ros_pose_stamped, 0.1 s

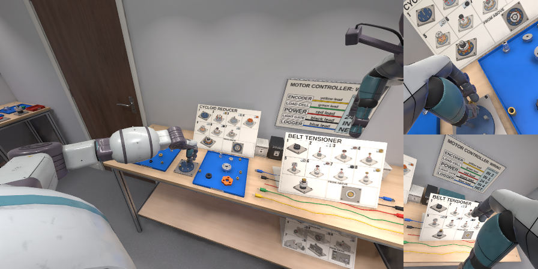R 693 0 483, 0 0 -100, 100 0 0, 119, tips 21 -13 152, 30 130 154, 6 130 155. L 646 575 57, 3 1 -100, -92 -39 -3, 2, tips 22 -47 153, 34 -71 154, 9 -69 154. Camera 153 59 666, 64 56 -53, 66 -75 0
right_pose: {position: {x: 0.6932, y: -0.0001, z: 0.4833}, orientation: {x: -0.707, y: -0.707, z: -0.001, w: 0.000}}
right_gripper: {position: 0.1190}
right_thumb: {thumb_x: 0.0213, thumb_y: -0.0135, thumb_z: 0.1519}
right_index: {index_x: 0.0300, index_y: 0.1296, index_z: 0.1536}
right_middle: {middle_x: 0.0057, middle_y: 0.1303, middle_z: 0.1545}
left_pose: {position: {x: 0.6463, y: 0.5754, z: 0.0575}, orientation: {x: -0.833, y: 0.553, z: -0.009, w: 0.014}}
left_gripper: {position: 0.0022}
left_thumb: {thumb_x: 0.0220, thumb_y: -0.0473, thumb_z: 0.1528}
left_index: {index_x: 0.0338, index_y: -0.0706, index_z: 0.1541}
left_middle: {middle_x: 0.0088, middle_y: -0.0692, middle_z: 0.1537}

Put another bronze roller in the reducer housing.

right_pose: {position: {x: 0.6936, y: -0.0001, z: 0.4828}, orientation: {x: -0.707, y: -0.707, z: 0.000, w: 0.001}}
left_pose: {position: {x: 0.6466, y: 0.5755, z: 0.0573}, orientation: {x: -0.833, y: 0.553, z: -0.008, w: 0.014}}
left_gripper: {position: 0.0000}
left_thumb: {thumb_x: 0.0210, thumb_y: -0.0543, thumb_z: 0.1508}
left_index: {index_x: 0.0328, index_y: -0.0656, index_z: 0.1531}
left_middle: {middle_x: 0.0087, middle_y: -0.0666, middle_z: 0.1526}
